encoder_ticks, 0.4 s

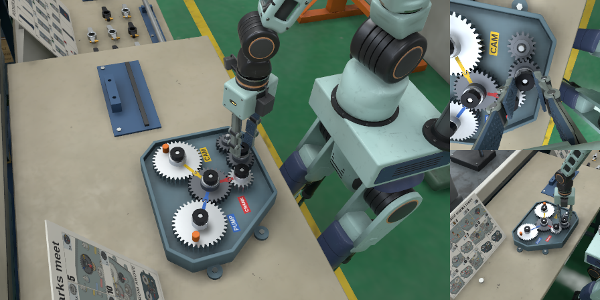R joints -12 9 -20 145 6 26 -127, 299 -32 101, 0 0 -100, -91 -41 1, 32. Torso joints 405. Base. Camera 605 551 828, -27 -60 -75, -94 34 7
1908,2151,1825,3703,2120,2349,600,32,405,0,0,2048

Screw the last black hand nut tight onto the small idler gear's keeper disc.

1908,2151,1825,3703,2120,2349,600,45,405,0,0,2048
